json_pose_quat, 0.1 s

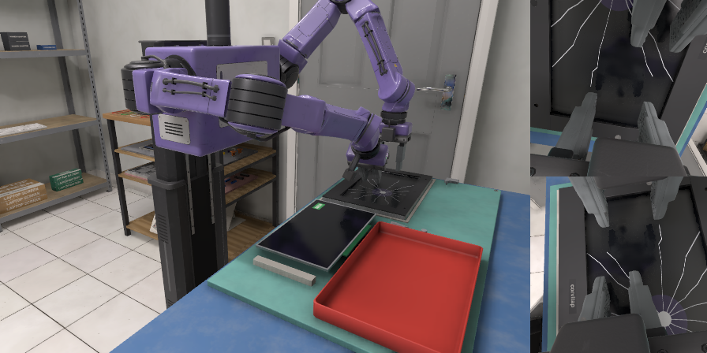R 410 196 48, -6 63 -78, 100 10 0, 24. L 427 281 62, 1 0 -100, -100 -4 -1, 47. Base. Camera 738 -745 400, -55 76 -35, 81 59 -1
{"right": {"position": [0.410, 0.196, 0.048], "rotation": [0.247, -0.633, -0.698, -0.225], "gripper": 0.024}, "left": {"position": [0.427, 0.281, 0.062], "rotation": [0.004, -0.723, 0.691, -0.003], "gripper": 0.047}, "base": [0.000, 0.000, 0.000]}

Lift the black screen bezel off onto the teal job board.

{"right": {"position": [0.406, 0.193, 0.037], "rotation": [0.250, -0.628, -0.702, -0.224]}, "left": {"position": [0.372, 0.259, 0.058], "rotation": [0.001, -0.723, 0.691, -0.001]}}
